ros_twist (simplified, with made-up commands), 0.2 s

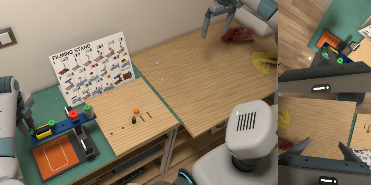R 683 -398 348, 0 0 -100, 0 100 0, 128. L 558 569 259, 0 0 -100, 73 -69 0, 24. Camera -92 431 1123, 57 -30 -76, -44 -90 2

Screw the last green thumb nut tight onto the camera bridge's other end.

right_twist: {linear: {x: 0.000, y: 0.000, z: 0.000}, angular: {x: 0.00, y: 0.00, z: 0.00}}
right_gripper: {position: 0.128}
left_twist: {linear: {x: 0.003, y: -0.001, z: 0.004}, angular: {x: 0.00, y: 0.00, z: -0.03}}
left_gripper: {position: 0.035}
